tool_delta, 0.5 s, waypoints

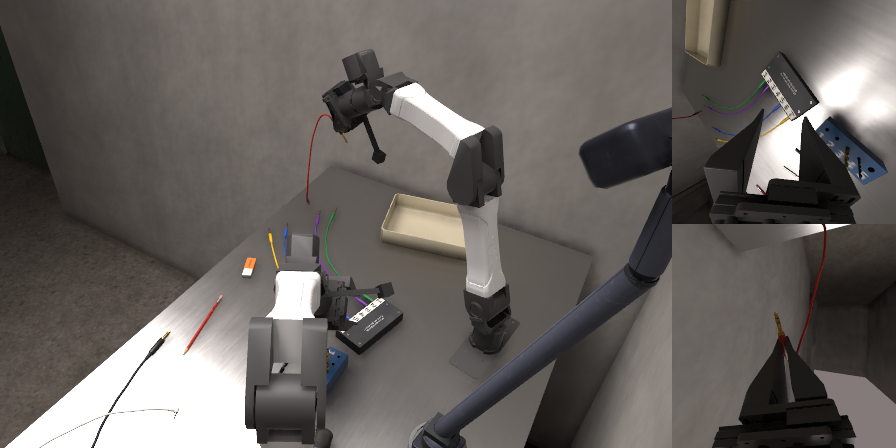R 22 655 1198, -49 55 67, -68 23 -69, 7. L 55 802 752, 33 79 52, -9 58 -81, 50. Camera 933, 2 62 78, 100 -2 0

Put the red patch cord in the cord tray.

R423432425519473486495 L500500500500500500499
